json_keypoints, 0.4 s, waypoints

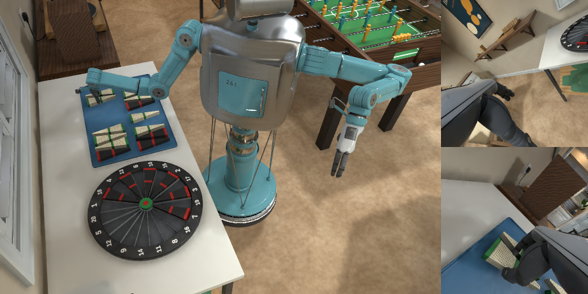R 129 -727 27, 0 0 -100, -74 -67 0, 16, tips 15 25 124, 15 69 125, 6 43 70. L 353 399 271, 0 0 -100, -100 0 0, 96, tips 15 12 123, 21 -106 124, 4 -106 125. Base. Camera 1184 243 1149, -64 -20 -74, -32 95 3
{"right": {"points": [128.5, -726.6, 146.7, 142.2, -714.7, 26.7, 115.3, -739.3, 26.7], "thumb": [15.2, 24.6, 123.9], "index": [15.4, 68.7, 125.2], "middle": [6.4, 43.3, 69.7]}, "left": {"points": [352.8, 399.3, 391.1, 294.8, 399.3, 271.1, 410.8, 399.3, 271.1], "thumb": [15.1, 12.0, 123.1], "index": [21.2, -105.7, 124.2], "middle": [4.1, -106.2, 125.3]}, "base": [0.0, 0.0, 0.000]}

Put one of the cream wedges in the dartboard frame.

{"right": {"points": [131.8, -722.7, 172.5, 139.9, -715.6, 52.5, 124.2, -730.3, 52.5], "thumb": [15.9, 32.6, 122.1], "index": [16.3, 60.8, 123.4], "middle": [6.5, 43.3, 65.3]}}
